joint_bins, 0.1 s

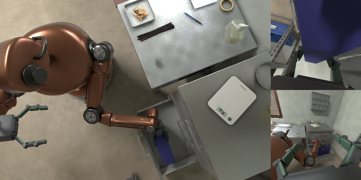R joints 75 71 13 127 -64 63 -14, 474 -78 1038, 27 94 -21, 92 -18 36, 138. L joints 91 -19 88 105 -22 -76 -65, 802 378 484, 71 1 -70, -1 100 1, 77. Torso joints 36. Camera 588 274 1901, -13 5 -99, 37 93 0

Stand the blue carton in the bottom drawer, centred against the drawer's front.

128 128 128 128 128 128 128 255 123 128 130 122 134 135 126 131 128
